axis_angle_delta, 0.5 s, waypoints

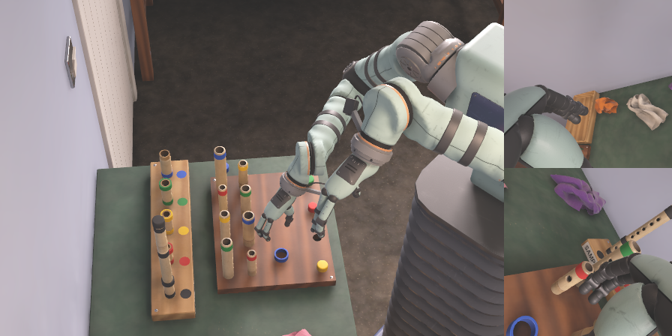R 332 -357 104, 0 0 -100, 98 -21 0, 47, tips 12 9 104, 20 69 105, 5 69 105. L 503 -78 596, 0 0 -100, -100 0 0, 81, tips 13 10 103, 18 -89 104, 3 -90 105. Base. Camera 1174 382 1668, -46 -45 -77, -69 73 -1

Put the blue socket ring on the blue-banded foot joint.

right position: -0.4 1.5 -7.1; rotation: -0.04 0.08 1.00 0.5; gripper: 4.7; thumb: 0.0 0.0 0.0; index: 0.0 0.0 0.0; middle: 0.0 0.0 0.0
left position: 0.0 -0.1 0.0; rotation: -0.56 -0.83 -0.10 0.1
base: 0.0 0.0 0.0
